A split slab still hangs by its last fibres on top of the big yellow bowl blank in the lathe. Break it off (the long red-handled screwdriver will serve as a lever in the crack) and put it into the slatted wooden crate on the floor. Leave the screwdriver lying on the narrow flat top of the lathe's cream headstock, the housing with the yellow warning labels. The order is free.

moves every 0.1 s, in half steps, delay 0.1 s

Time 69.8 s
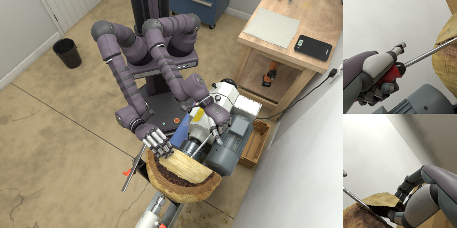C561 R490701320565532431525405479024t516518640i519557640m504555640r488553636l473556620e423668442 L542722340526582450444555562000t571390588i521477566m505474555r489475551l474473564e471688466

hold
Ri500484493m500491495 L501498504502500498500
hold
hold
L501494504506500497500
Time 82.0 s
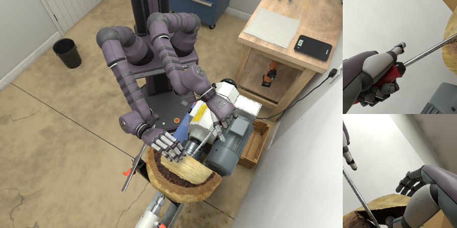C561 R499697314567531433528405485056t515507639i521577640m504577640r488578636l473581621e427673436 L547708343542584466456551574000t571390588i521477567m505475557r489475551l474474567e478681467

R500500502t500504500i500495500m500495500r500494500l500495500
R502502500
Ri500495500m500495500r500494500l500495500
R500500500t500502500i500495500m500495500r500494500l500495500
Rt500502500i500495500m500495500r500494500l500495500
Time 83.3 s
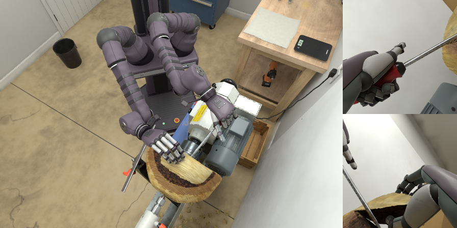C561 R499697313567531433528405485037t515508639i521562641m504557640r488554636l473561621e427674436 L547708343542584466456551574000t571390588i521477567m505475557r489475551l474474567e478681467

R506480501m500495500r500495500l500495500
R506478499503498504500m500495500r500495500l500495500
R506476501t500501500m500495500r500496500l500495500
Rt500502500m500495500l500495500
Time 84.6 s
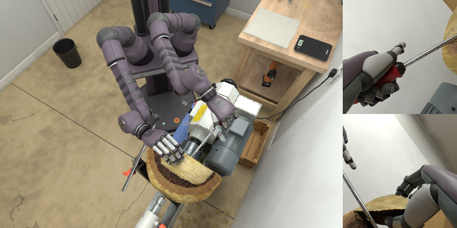C561 R499696312567536434532407482030t517507641i520553637m505550640r487551636l473554621e427673436 L547708342542585467456551574000t571390588i521477567m505475557r489475551l474474567e478681467

Rm500490495
R507468505
R507466507
hold
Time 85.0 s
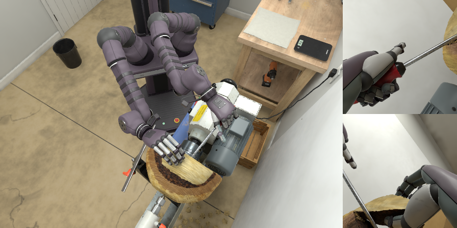C561 R500696312566536435532407481030t517506641i520553637m504550640r487551636l473554621e428673436 L547707342542585467455550574000t571390588i521477567m505475556r489475551l474474567e479680467

hold
L489476498513498495500
L489474496515498493500
R507464505 L489472496
L487470494515500491500
L487468494517500491500
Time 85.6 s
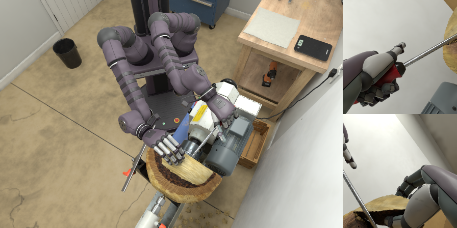C561 R500696312566536435532407481030t517506641i520552637m504550640r487551636l473554621e428673436 L547707342542585468456550574000t571390588i521477567m505475557r489475551l474474567e479680467

L487464494
L487466494519498492500
L484464493519498490500
R507464507 L484462493
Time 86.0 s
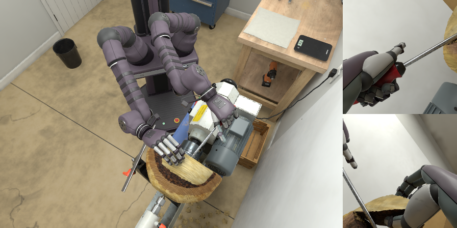C561 R500695312566537435532407481030t517506641i520552637m504550640r487551636l473554621e428673436 L547706342544584469457550575000t570390588i521477567m505475557r489476551l474474567e479680466

L482460493519498490500
L482460491520498490500
L482458491520500490500
L480456490
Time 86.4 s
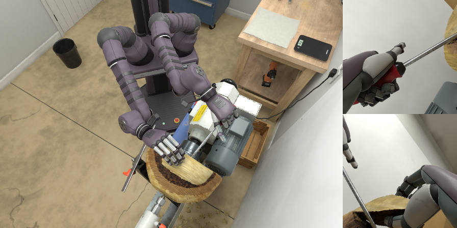C561 R500695312566537435532407481030t517506641i520552637m504550640r487551636l473554621e428673436 L547706342545584471457549576000t570390588i521477567m505475557r489476552l474474568e480680466

R507464507 L479454488518502488500
hold
L481460487
hold
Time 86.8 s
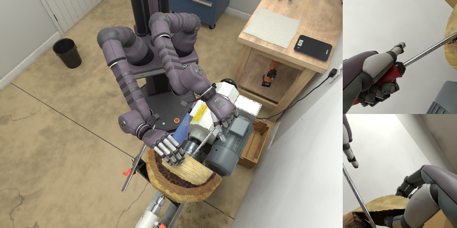C561 R500695312566537435532407481030t517506641i520552637m504550640r487551636l473554621e428673436 L547704343547584472458549576000t570389588i521477567m505475557r489476552l474474568e480680466

R508464509
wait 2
L481462485517502493500
L481460485519502492500
L481456483
R508464509 L479458484519502490500
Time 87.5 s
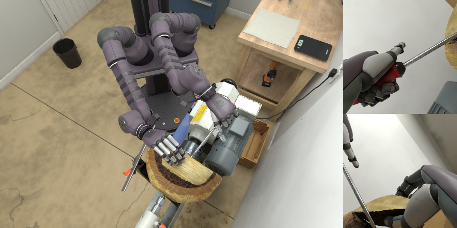C561 R500695312566537435532407481030t517506641i520552637m504550640r487551636l473554621e428673436 L547704342547584473458548577000t570390588i521477567m505475557r489476552l474474568e481680466

L479458484
L481464483
R510464508 L481464483517502493500
hold
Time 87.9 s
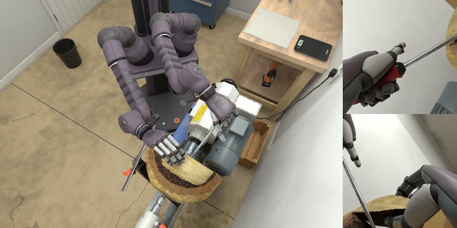C561 R500695311566537434532407481030t517506641i520552637m504550640r487551636l473554621e428673436 L547700342549583473460549577000t571390588i521478567m505475556r489475551l474474567e481679466

L485484485
hold
hold
hold
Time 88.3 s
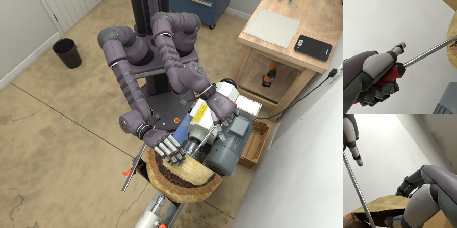C561 R501695311566536434532407481030t517506641i520552637m504550640r487551636l473554621e428674436 L547700342549583474460548578000t571390588i521478567m505475556r489475551l474474566e482679465

R504462509 L480488490512498500500
L481496496509496502500
L482504499505494507500
L484510503505492507500
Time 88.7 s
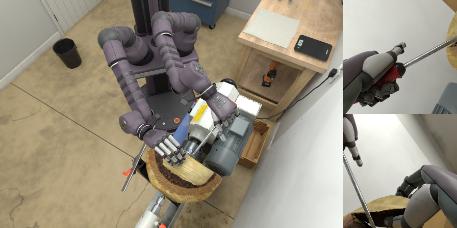C561 R501695311566536435532407481030t517506641i520552637m504549640r487551636l473554621e428674436 L547701342547584472459548577000t571390588i521478567m505475556r489475551l474474566e482679466

L487514505504492509500
Ri500491496 L489516506502494510500
L489518506500494512500
L490520510498494511500
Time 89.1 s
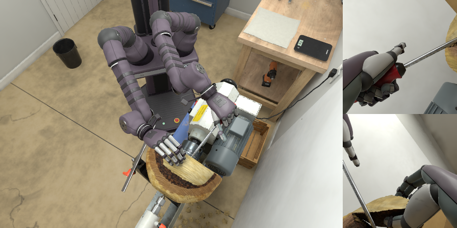C561 R501696311566537435532407481030t518505641i520551637m504549640r487551636l473554621e428674436 L547705343541586471454548575000t571390588i521477567m505475555r489475550l474474565e481678467

L488522511498492509500
R502458508 L490520514495492507500
Rt500544489 L491516516493492505500
L487514515493492503500
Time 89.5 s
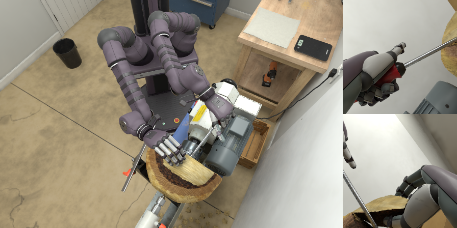C561 R501696311567536435532407481030t518505641i520551637m504549640r487551636l473554621e428674436 L544709344537588469449547572000t571390588i521477567m505475555r489475550l474473565e477680468

L484514513492492500500
L486512513492492500500
L490508512
hold
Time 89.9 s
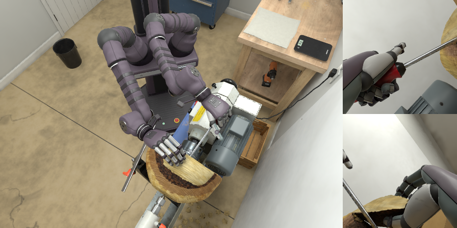C561 R501696311567536435532407481030t518505641i520551637m504549640r487551636l473554621e428674436 L542712345538586466445550566000t571390588i521477567m505475555r489475550l474473565e472684469

L501498506
hold
R502458510
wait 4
L501496506
hold
hold
R500456510
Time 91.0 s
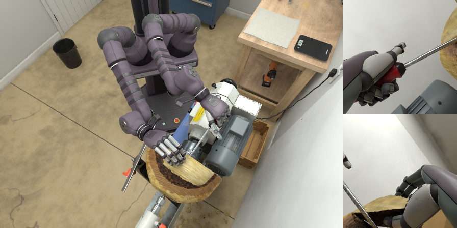C561 R501696311567536435532407481030t518505641i520551637m504549640r487551636l473554621e428674436 L541712346538586466444551566000t571390588i521477567m505475555r489475550l474473565e472684469

R496456513493498495500
R493454516493498493500
R489456516493498493500
R487460519495498493500
R487466519495498493500
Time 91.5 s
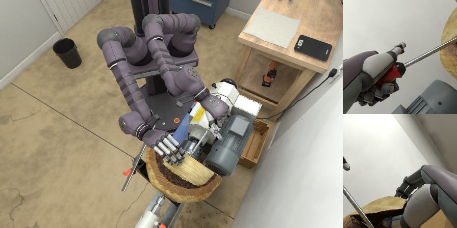C561 R500694312568533434530406483029t519503641i520548636m504545638r487551636l473554621e427673436 L541712346538586466444550566000t571390588i521477567m505475555r489475550l474473565e472684469

R484458521495498493500
R482464522495500495500
R484468521495500495500
Ri500498499
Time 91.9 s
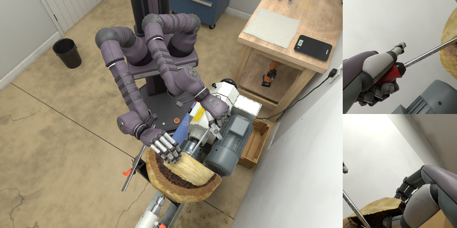C561 R497692314569529434527405486022t517506641i520544633m505541636r487551636l473554621e425672437 L541712346538586466444551566000t571390588i521477567m505475555r489475550l474473565e471684469

R503486506 L505498503500500500500
R506512499t503532489i499490499m500491500r500491500l500491500
R502500500500500500500i499486497m500495499r500495500l500495500 L502500500500500500500
Rt502521491i498483495 Ll499498496
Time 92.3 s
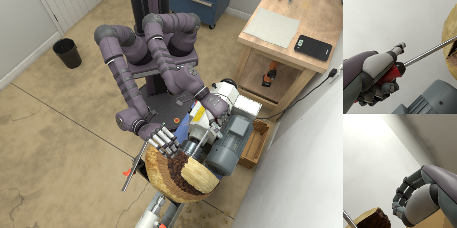C561 R497690315570527434525404488000t516537635i520546637m504537637r487547636l472549621e425672437 L542712346538586466443551565000t571390588i521476567m505474556r489475550l474474565e472684469

Rt503524490i497481493
Rt503524490i495483493
Ri494486493
Rt504519491i496485491m500495498
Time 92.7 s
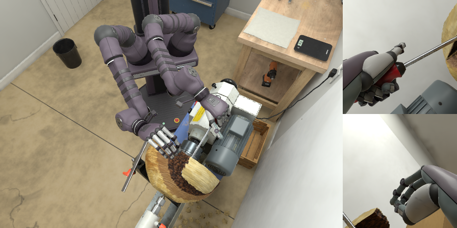C561 R497687315570526434525404489000t514542634i521543640m504541637r487546636l472548621e425672438 L542712346538586466443551564000t571390588i521476567m505474556r489475550l474474564e472685468

R505498503503500504500t503511494i500491494m500501500r500505501l500505501 L504500501505502503500
R509498502506500509500t501488502i502513501m499516503r499515501l500512501 L508506500506502509500
R514498499509502515500t500465505i502532504m499529505r500527500l500525501 L512510498509502513500
R516500499509502517500t499462505i502529503m499535505r501520499l500527499 L514512497509502515500
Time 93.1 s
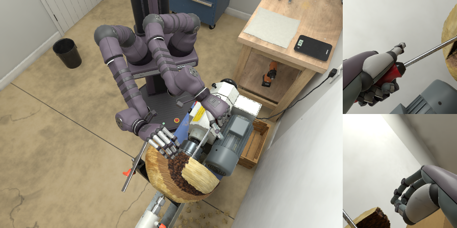C561 R498688315570529434527405486000t515540634i523551640m503549638r487557637l472558622e426671438 L542713346535588467441548565000t571390588i521476567m505474556r489475550l474474564e475682468

R516500499509502517500t499473502i499523500m501522501r501512499 L514512497511500516500
R516500499509502517500t500490500i498509499m501511499r500508500 L516512497511500516500
R518498499510502519500i498504499m501503499 L513512495511500516500
R516498499510502519500t501500500l500501500 L516512497509500517500
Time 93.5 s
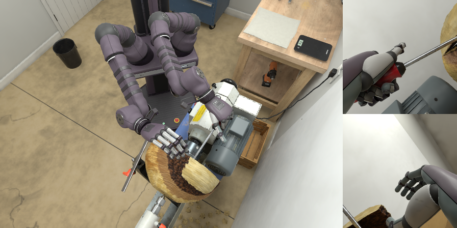C561 R500689314565540436537409481060t514504639i522580642m503579641r488577636l472581621e427670439 L544715345526592472437538567000t571390588i521476567m505474556r489475550l474474564e482678466

R516498499509502517500 L514512497509500517500
R516500499509500517500 L514512497509500517500
R516500501509500517500i500499500 L513512495509500517500
R516500499509502517500t500501501 L515512495509500517500
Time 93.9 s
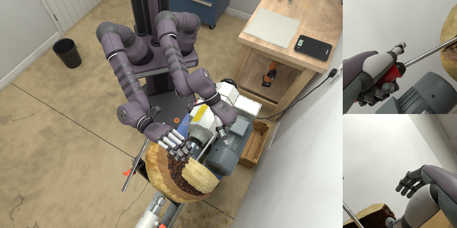C561 R503690314560550438546415475060t515505639i522580641m504579641r487579636l472582621e428669440 L546718344516596477433528569000t571390588i521476567m505474556r489475550l474474564e490677463

R516498499509502517500 L513512495510500519500
R516498499509502517500 L514510497510500519500
R516498499509502517500i499500499 L514510497507500517500
R516500499509502517500 L514510497507500517500
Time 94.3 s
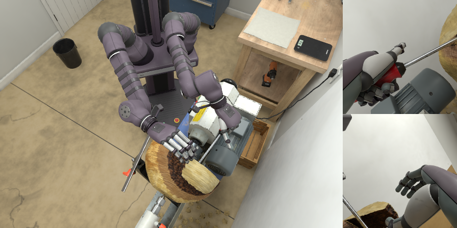C561 R505691313554560441554421470058t514505640i522579641m504579641r487579636l472582621e430670439 L547721343506598483431516570000t571390588i521476567m505474556r489475550l474474564e499677460

R516500499509500517500 L510506498505500513500
R516500499509500515500 L506502501
R512500500508502511500
hold
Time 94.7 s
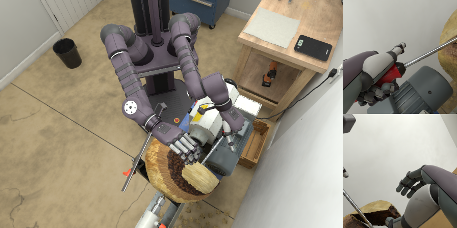C561 R508692312548568444561429465058t514505640i521579640m504579641r487579636l472582621e433672438 L549723342500599486430510571000t571390588i521476567m505474556r489475550l474474564e503677458

hold
hold
hold
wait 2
L500498502
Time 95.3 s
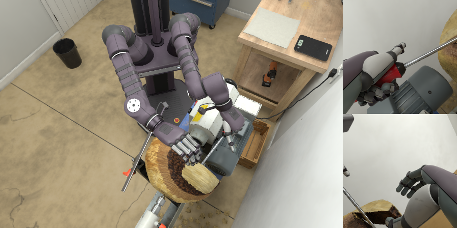C561 R508692312546570445562430463058t514506640i521579640m504579641r487579636l472582621e433672438 L549723342499599486430510571000t571390588i521476567m505474556r489475550l474474564e503677458

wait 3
R509510494 L502500500
R515522485 L504502499498502500500
R522534477 L507506497496502501500
R524534475498500498500 L509506496496502503500
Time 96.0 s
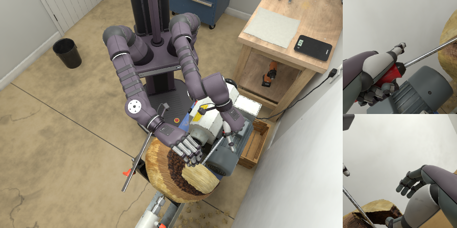C561 R510694310546570445562430463058t514506640i521579640m504579641r487579636l472582621e435675435 L549723342499599486430510571000t571390588i521476567m505474556r489475550l474474564e503677458

R524534477 L508504498496502503500
R524534477 L508504498
R524532475 L508504498498502500500
R520530478 L508504498498502500500
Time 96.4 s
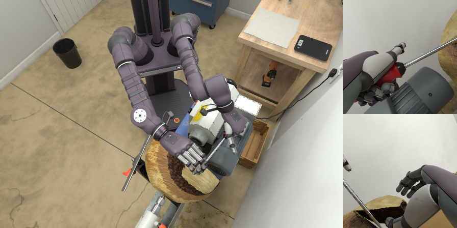C561 R514700306547569445561430464058t514506640i521579640m504579641r487579636l472582621e439682431 L550725341498599484431510571000t571390588i521476567m505474556r489475550l474474564e504678457

R513520485
hold
R502500502
hold
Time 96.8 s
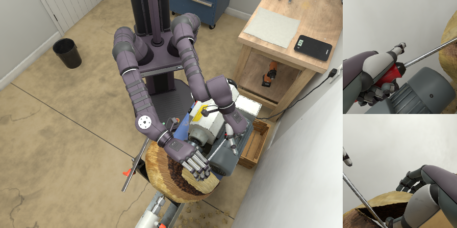C561 R516704302546569444561430464058t514506640i521579640m504579641r487579636l472582621e441686428 L551726340498599484431511572000t571390588i521476567m505474556r489475550l474474564e505678457

hold
hold
hold
Rt501505500i500495500m500495500r500495500l500495500
hold
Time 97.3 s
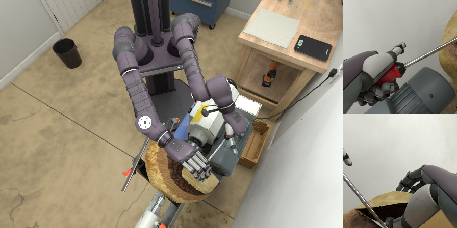C561 R516704302547569444561430464056t515507640i521578640m504578641r487578636l472580621e441686428 L551725340498599484431511572000t571390588i521476567m505474556r489475550l474474564e505678457

Ri500495500m500495500r500495500l500495500
Ri500496500m500495500r500495500l500495500
Rt500501500i500496500m500495500r500495500l500495500
Rt500502500i500496500m500495500r500495500l500495500
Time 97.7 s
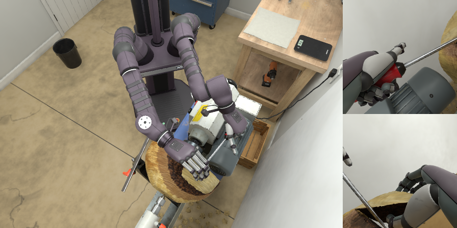C561 R516704302547569444561430464045t515511640i521571640m504570641r487570636l472573621e441686428 L551725340498599484431511572000t571390588i521476567m505474556r489475550l474474564e505678457

Rt500503500i500496500m500495500r500495500l500495500
Rt500503500i500496500m500495500r500495500l500495500
Rt500504500i500496500m500495500r500495500l500495500
Rt499500500i500496500m500495500r500495500l500495500
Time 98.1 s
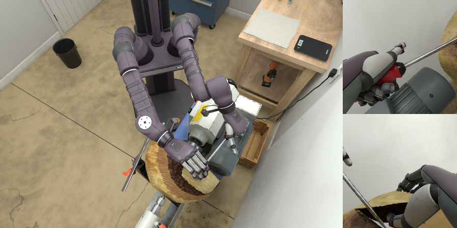C561 R516704302547569444561430464037t515513640i521566640m504564641r488564636l472567621e441686428 L551725340498599484431511572000t571390588i521476567m505474556r489475550l474474564e505678457

Ri500496500m500495500r500495500l500495500
Ri500501500m500495500r500495500l500495500
Rm500494500r500494500l500495500
Rt501516497i500493498m500497498r500498500l500498500
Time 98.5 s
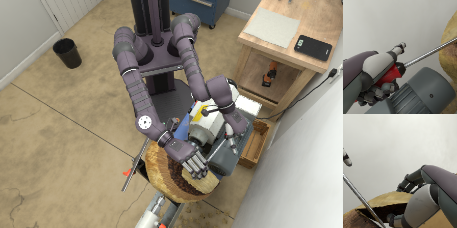C561 R516704302547569444561429464036t515512640i521566640m504559641r487557636l472560621e441686428 L551725340498599484431511572000t571390588i521476567m505474556r489475550l474474564e505678457

Rt503532493i499484495m500493496
Rt504542487i499479492m501490494
Rm501488495r501496498
Rt503540487i499477492m501486494r501493497l500498500
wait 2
